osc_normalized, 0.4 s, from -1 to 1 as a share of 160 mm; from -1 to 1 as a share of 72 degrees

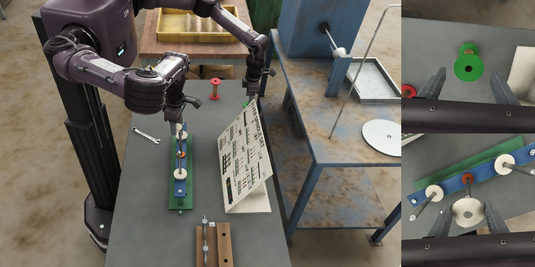R 332 -60 254, 0 0 -100, -1 -100 0, 49. L 561 325 140, -1 0 -100, 29 -96 -1, 69. Base. Camera 642 -888 1124, -18 68 -72, 96 27 2

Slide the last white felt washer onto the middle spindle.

[0.096, -0.001, -0.032, 0.000, 0.000, 0.000, 0.11, 0.000, 0.000, 0.000, 0.000, 0.000, 0.000, -0.26, 0.000, 0.000, 0.000]
